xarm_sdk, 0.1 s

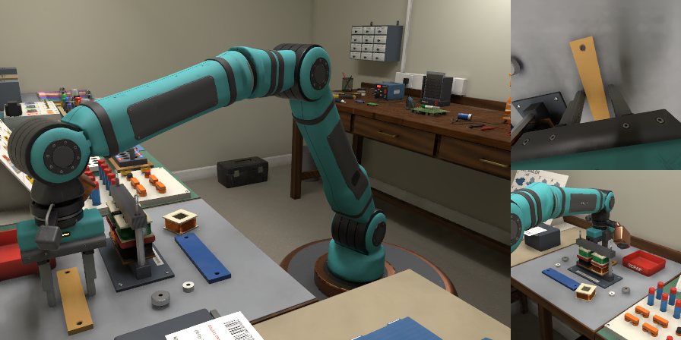R 942 19 14, 0 1 -100, 96 -28 0, 44. Base. Camera 1139 605 390, -68 -67 -31, -70 71 1
arm.set_servo_cartesian([942.1, 18.7, 13.9, -179.8, -0.3, 73.9])
arm.set_gripper_position(344)
base.move(0.0, 0.0, 0.0)

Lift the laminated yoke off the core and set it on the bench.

arm.set_servo_cartesian([941.7, 18.7, 21.8, -179.8, -0.3, 73.9])
base.move(-0.1, 0.0, 0.0)
